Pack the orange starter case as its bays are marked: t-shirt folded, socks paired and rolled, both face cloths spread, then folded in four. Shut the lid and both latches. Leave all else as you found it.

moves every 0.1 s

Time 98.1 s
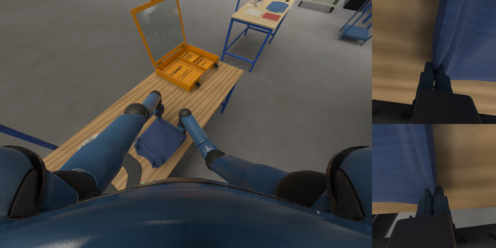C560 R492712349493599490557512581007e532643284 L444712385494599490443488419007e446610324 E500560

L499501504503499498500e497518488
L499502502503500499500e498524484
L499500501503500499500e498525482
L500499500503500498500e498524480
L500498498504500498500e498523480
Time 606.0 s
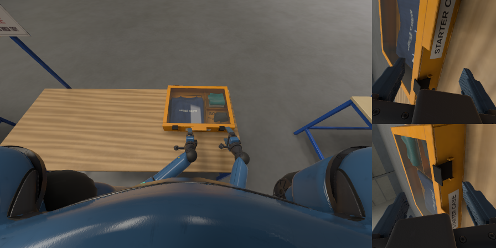C560 R568698345492548587505588452090e541650224 L504704345501560580499580440090e444653247 E500560

R499499498
R499499498
hold
hold
R500494501498501500500 L493493499498499500500
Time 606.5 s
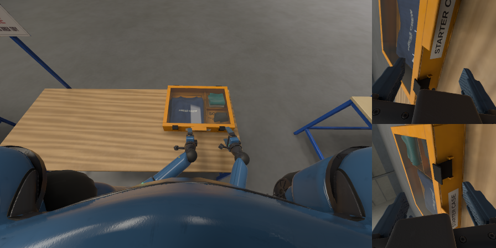C560 R568697345492548587505588452090e541650223 L504704345501560580499580440090e444653247 E500560

R501488503497502500500 L485486497497499500500
R500486504497502499500 L482483497497500500500
R500485504497502499500 L482484497497500500500
R501485504497502500500 L482483497497500500500
R501485505497502500500 L482484497497500500500
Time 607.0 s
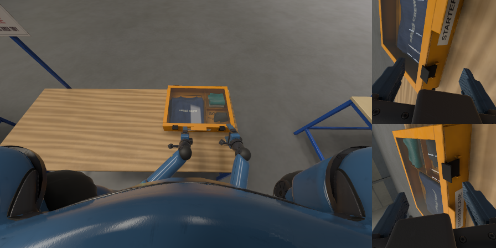C560 R568691347495553585504585447090e543650223 L496697344501564577499577436090e439653242 E500560

R500485504497501500500 L482483499497500500500
R500485503497501500500 L481483499
R500485503497501500500 L481483499498500500500
R500484504497502500500 L481484498497499500500
R500484504497502500500 L481483499497499501500
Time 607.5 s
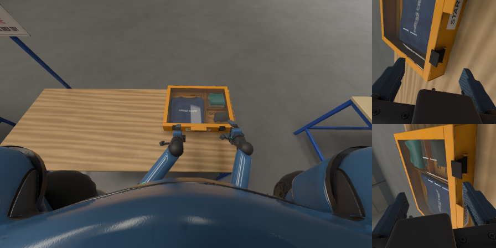C560 R569682349498558581502581442090e544651225 L485686342501569573500573431090e436653236 E500560

R500484503497501500500 L480483499498500501500
R500484503497501500500 L480483499498500500500
R500483503497501500500 L480483499498500500500
R500483503497501500500 L479483499498500500500
R500483503497501500500 L479483500498500500500
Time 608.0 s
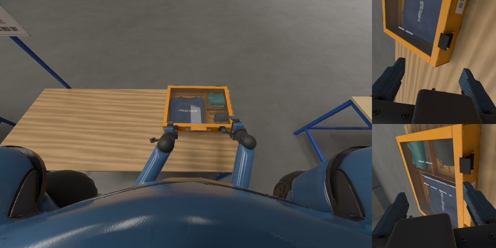C560 R568673350499563578501578437090e547652229 L474677342501572570499570428090e436652232 E500560

R500482503497501500500 L479483500498499500500
R500482503497501500500 L478483500498499501500
R500483503497501500500 L478483500498500501500
R500484502497501500500 L480484500498500500500
R500489501 L487490500
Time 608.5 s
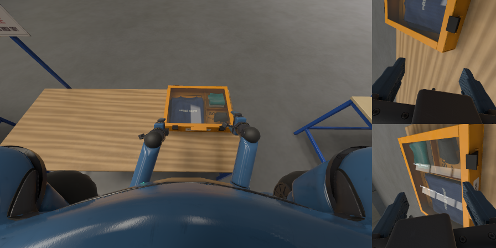C560 R569663352501567574499574433090e549653236 L462668342500574567499567426090e439652231 E500560

hold
hold
hold
hold
hold
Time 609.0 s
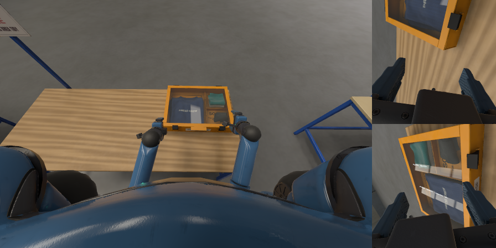C560 R568662352501567574499574433090e549653237 L461667342500575567499567425090e439652231 E500560

hold
hold
hold
hold
hold
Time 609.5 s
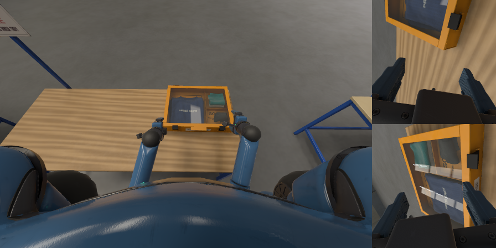C560 R568662352501567574499574433090e549653237 L461667342500575567499567425090e439652231 E500560

done
